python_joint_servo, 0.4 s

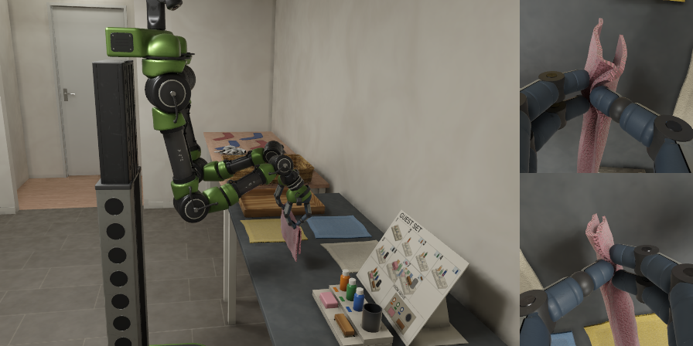R joints -18 5 110 -15 -77 -158, 528 -106 1001, 0 0 -100, -100 9 0, 0, tips 0 -3 141, 12 11 145, -12 11 144. L joints -20 5 110 -16 -77 -157, 527 92 1003, 0 0 -100, 100 9 0, 0, tips 0 -4 141, 12 -21 146, -12 -20 146. Torso joints 748. Base. Camera 204 -1604 1632, 11 95 -28, 99 -11 3
right.servo_j([-0.316, 0.079, 1.914, -0.261, -1.344, -2.765])
right.gripper.move(0.000)
right.move_thumb(0.000, -0.003, 0.141)
right.move_index(0.012, 0.011, 0.145)
right.move_middle(-0.012, 0.011, 0.144)
left.servo_j([-0.342, 0.084, 1.912, -0.280, -1.351, -2.740])
left.gripper.move(0.000)
left.move_thumb(0.000, -0.004, 0.141)
left.move_index(0.012, -0.021, 0.146)
left.move_middle(-0.012, -0.020, 0.146)
torso.move(0.748)
base.move(0.000, 0.000, 0.000)

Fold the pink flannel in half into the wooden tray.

right.servo_j([-0.320, 0.080, 1.913, -0.265, -1.345, -2.762])
right.move_thumb(0.000, 0.008, 0.135)
right.move_index(0.012, -0.002, 0.140)
right.move_middle(-0.012, 0.001, 0.140)
left.servo_j([-0.338, 0.083, 1.913, -0.277, -1.350, -2.743])
left.move_thumb(0.000, -0.015, 0.135)
left.move_index(0.012, -0.007, 0.141)
left.move_middle(-0.012, -0.007, 0.141)
base.move(0.000, 0.047, 0.005)
